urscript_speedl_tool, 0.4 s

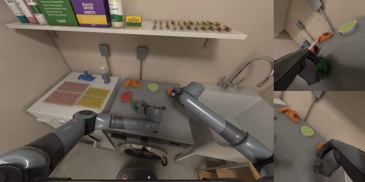R 274 519 429, -1 100 1, 8 0 100, 28, tips 17 24 124, 26 69 125, 6 69 125, -15 69 121. L 36 605 396, -14 97 21, 53 25 -81, 19, tips 18 -34 121, 25 -68 124, 6 -71 123, -15 -69 121. Base. Head 0 46. Camera 1477, 0 72 70, 100 0 0

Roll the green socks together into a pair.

speedl(in_tool([0.000, 0.000, 0.000, 0.00, 0.00, 0.00]), a=5) # right
rq_move(180) # right
set_thumb([0.000, 0.000, 0.000]) # right
set_index([0.000, 0.000, 0.000]) # right
set_middle([0.000, 0.000, 0.000]) # right
set_ring([0.000, 0.000, 0.000]) # right
speedl(in_tool([-0.001, -0.012, 0.003, 0.07, 0.00, 0.00]), a=5) # left
rq_move(255) # left
set_thumb([0.000, -0.009, -0.002]) # left
set_index([-0.001, 0.008, -0.001]) # left
set_middle([0.000, 0.010, 0.000]) # left
set_ring([0.001, 0.007, 0.000]) # left
set_base([0.000, 0.000, 0.000])
set_head([0.00, 0.00])
